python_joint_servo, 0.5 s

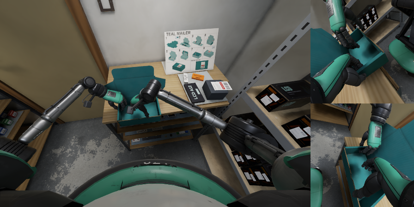R joints 40 16 -63 101 35 -76 16, 387 77 911, -11 -13 -99, 62 77 -17, 82, tips 15 -2 125, 21 95 125, 4 96 125, -12 96 122, -27 95 107. L joints 25 43 -31 88 79 -76 -67, 437 215 868, -1 6 -100, -9 99 6, 4, tips 15 -41 123, 20 -60 126, 3 -60 125, -12 -59 121, -28 -58 109. Torso joints 361. Base. Head 0 53. Camera 86 0 1409, 58 0 -81, 0 -100 0
right.servo_j([0.699, 0.285, -1.101, 1.761, 0.612, -1.334, 0.271])
right.gripper.move(0.082)
right.move_thumb(0.015, -0.002, 0.125)
right.move_index(0.021, 0.095, 0.125)
right.move_middle(0.004, 0.096, 0.125)
right.move_ring(-0.012, 0.096, 0.122)
right.move_little(-0.027, 0.095, 0.107)
left.servo_j([0.441, 0.744, -0.546, 1.541, 1.371, -1.330, -1.176])
left.gripper.move(0.004)
left.move_thumb(0.015, -0.041, 0.123)
left.move_index(0.020, -0.060, 0.126)
left.move_middle(0.003, -0.060, 0.125)
left.move_ring(-0.012, -0.059, 0.121)
left.move_little(-0.028, -0.058, 0.109)
torso.move(0.361)
base.move(0.000, 0.000, 0.000)
head.move(-0.001, 0.918)

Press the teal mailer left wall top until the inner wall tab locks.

right.servo_j([0.612, 0.154, -1.147, 1.782, 0.283, -1.479, 0.719])
right.gripper.move(0.083)
right.move_thumb(0.015, -0.001, 0.125)
right.move_middle(0.004, 0.095, 0.125)
right.move_little(-0.027, 0.096, 0.106)
left.servo_j([0.441, 0.744, -0.546, 1.542, 1.369, -1.330, -1.174])
left.gripper.move(0.001)
left.move_thumb(0.018, -0.059, 0.115)
left.move_index(0.020, -0.046, 0.120)
left.move_middle(0.004, -0.055, 0.123)
left.move_ring(-0.012, -0.059, 0.120)
left.move_little(-0.027, -0.058, 0.109)
head.move(0.001, 0.917)
